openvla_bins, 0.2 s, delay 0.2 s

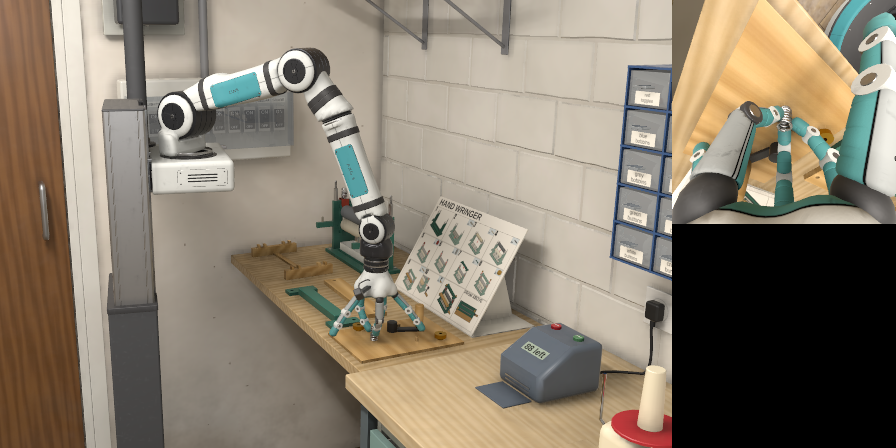R 94 253 1914, -1 97 25, -17 -24 96, 15, tips 0 -14 146, 107 -35 134, 10 13 146, -9 14 147, -107 -35 134. Base. Camera 1598, 1 -97 -25

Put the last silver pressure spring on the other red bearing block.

128 121 127 128 128 128 0 128 128 128 126 129 129 127 128 129 128 128 128 130 129 129 128 128 128
